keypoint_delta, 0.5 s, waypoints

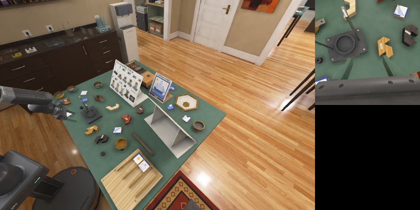R -621 763 593, 44 86 26, 50 0 -86, 74. Base. Camera 1728, -1 73 68, 100 1 0

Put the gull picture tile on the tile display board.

R495500504501500499501499500 B431547624
